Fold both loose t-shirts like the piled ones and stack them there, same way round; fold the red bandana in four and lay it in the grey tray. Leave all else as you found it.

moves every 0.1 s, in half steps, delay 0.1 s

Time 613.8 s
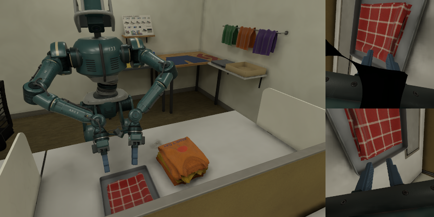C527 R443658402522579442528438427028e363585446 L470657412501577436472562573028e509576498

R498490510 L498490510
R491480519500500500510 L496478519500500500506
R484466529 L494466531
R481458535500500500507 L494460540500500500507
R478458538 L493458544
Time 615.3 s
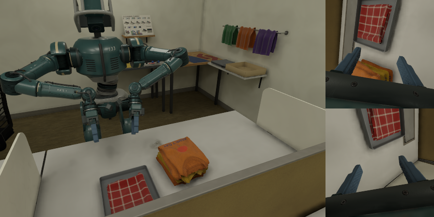C527 R427635427522578442528438427077e343573445 L469634442502577436472562573077e526561513

R463476534500502500510 L513478553502500499510
R461478535 L514480555
R459480536500500500510 L517482558500500500510
R457484537 L519484557e525490550
R458486534501500502506 L520486555500500500506
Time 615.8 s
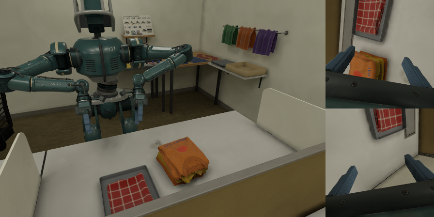C527 R417629436522578442527438427104e334570447 L472628457502577436473562574104e533559525

R464490527 L517490547
R472492521 L514494536
R485496511 L508498518
L503500507
hold
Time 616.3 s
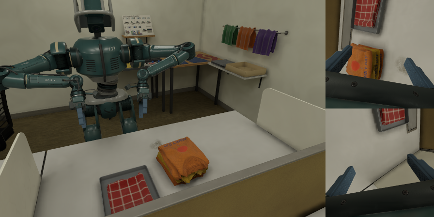C527 R408626443521579442528438426110e327569450 L476626468502577436473562573110e538558536

hold
hold
hold
hold
hold
